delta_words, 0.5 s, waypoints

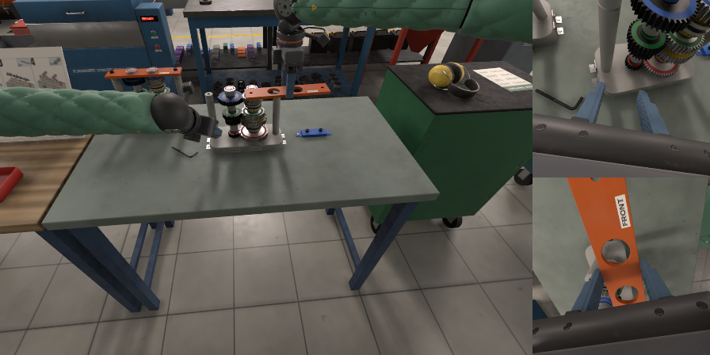R 61 354 696, 0 100 -1, 15 -1 -99, 51. L -168 459 640, 22 71 67, 95 1 -32, 46. Base. Head -6 45. Camera 577, 0 72 69, 100 0 0

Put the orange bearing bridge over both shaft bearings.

R left 110 up 9 away 34 cw 2 close 10 L left 11 down 9 near 2 cw 1 B500500500
